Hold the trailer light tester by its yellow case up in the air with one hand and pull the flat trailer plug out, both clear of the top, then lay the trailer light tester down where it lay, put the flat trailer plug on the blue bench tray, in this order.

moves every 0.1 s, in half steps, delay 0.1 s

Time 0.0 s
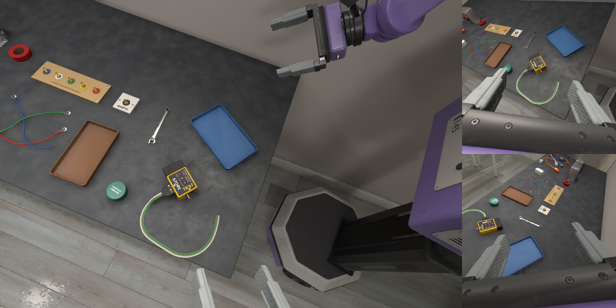C565 R531594354412547503484464592094e642516373 L508600246473555579592539504094e595601173

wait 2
Le494516506
Le492528510
L498502501500500500488
L492512506501498497500
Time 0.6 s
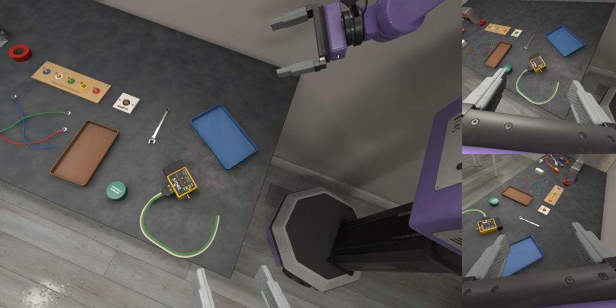C565 R531594354412547503484464592094e642516373 L508600246473555579592539504082e594603174

L481526515502494496500
L466552528502490492500
L449576539502486489500
L437598550504480485500
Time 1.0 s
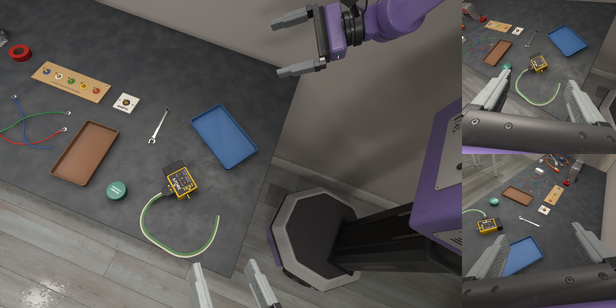C565 R531594354412547503484464592094e642516373 L505604249472555579593537506082e592604174

L431612559506476484500e448482506
L432620568505474482500e441478509
L441622574507472481500
L452624579508470480500
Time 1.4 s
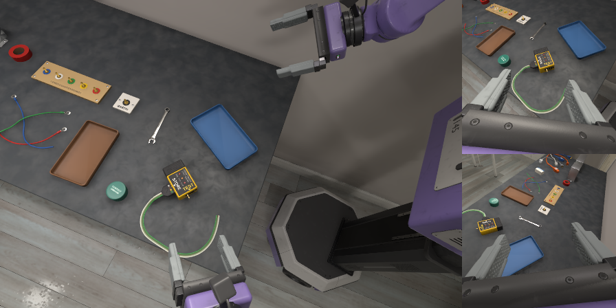C565 R531594354412547503485464592094e642516373 L493624260468556576594526520082e584600175

L462624583508468480500
L477624588510468479500
L492618592510468479500
L509608588510468479500
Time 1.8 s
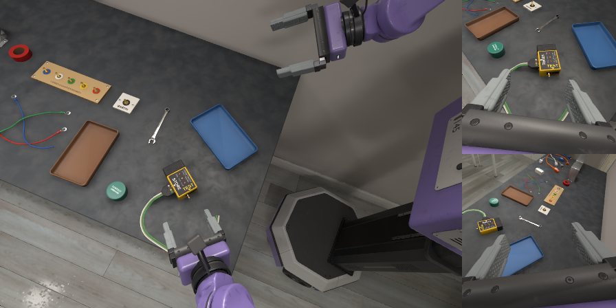C565 R531594354412547503484464592094e642516373 L487642272463557574593514535082e569591179

L517590578509472482500
L516566556505478487500
L510544537504486492500
L505522518502492496500
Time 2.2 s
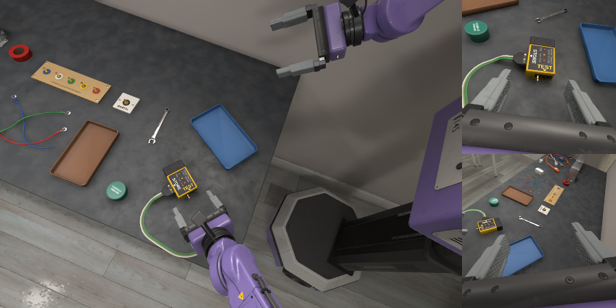C565 R531594354412547503485464592094e642516373 L489659286458557570586502550082e550576193

hold
hold
hold
hold
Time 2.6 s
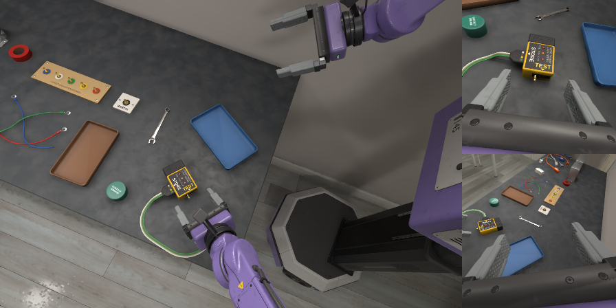C565 R531594354412547503484464592094e642516373 L489661288456557569585500553082e546573198

hold
L494506509
L488516518
L476530533
L471540543
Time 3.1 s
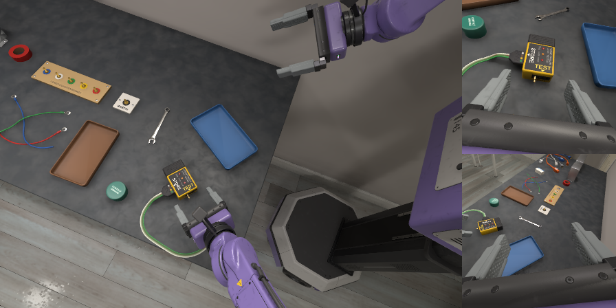C565 R531594354412547503484464592094e642516373 L489662289456557569585500553082e545573199

L471540546
L478532539500498500500
L486522526
L491514516
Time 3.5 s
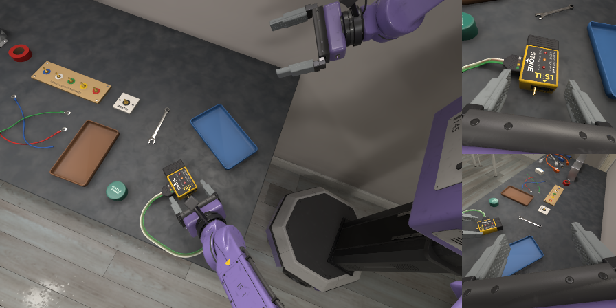C565 R531594354412547503484465592094e642516373 L484669296457557569585500553082e539577208

L496508508
hold
hold
hold
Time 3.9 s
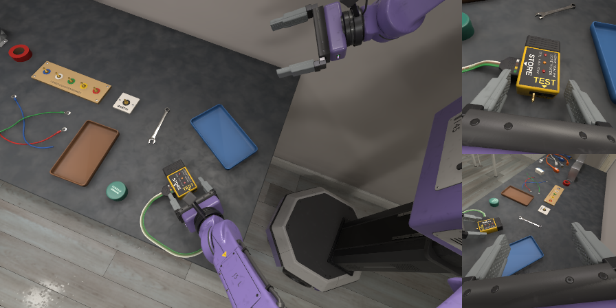C565 R531594354412547503484464592094e642516373 L483670299456557569584500554082e537578212

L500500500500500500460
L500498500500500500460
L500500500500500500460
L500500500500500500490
